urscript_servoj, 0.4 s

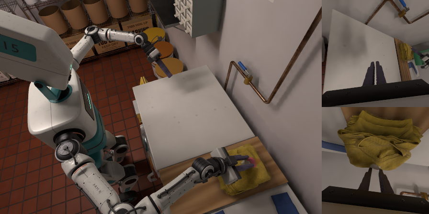R joints 86 69 -91 83 62 -33 34, 686 -492 122, 83 -6 -56, 8 100 0, 26. L joints 94 50 -94 91 115 -47 -141, 590 115 135, 33 -65 -68, -1 -73 69, 6. Torso joints 342. Base. Camera 333 -638 947, 13 57 -82, 92 -37 -11
servoj([1.4999, 1.2104, -1.5921, 1.4402, 1.0797, -0.5782, 0.5873]) # right
rq_move(202) # right
servoj([1.6357, 0.8669, -1.6360, 1.5832, 2.0008, -0.8140, -2.4626]) # left
rq_move(242) # left
set_torso([0.342])
set_base([0.000, 0.000, 0.0000])

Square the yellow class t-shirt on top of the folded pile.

servoj([1.4259, 1.2188, -1.5928, 1.4491, 0.9703, -0.4919, 0.6804]) # right
rq_move(204) # right
rq_move(239) # left
set_base([0.000, 0.000, -0.0002])
